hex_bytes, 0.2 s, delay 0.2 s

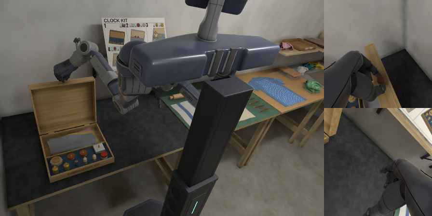R 66 736 1059, 0 100 -1, -63 1 78, 71, tips 15 -12 123, 15 104 124, 6 44 74, -10 40 66, -21 39 60. L -414 633 1008, -18 94 29, 86 0 51, 6, tips 15 -32 124, 15 -60 125, 7 -45 62, -10 -43 56, -22 -42 51. Base. Camera 996, 9 59 80, 99 -15 0

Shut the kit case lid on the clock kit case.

8008008008008008004338008008008008008008008008008008008008008008006E57FE7A1800800800FFF800800800800800800800800800800800800800800800800800800
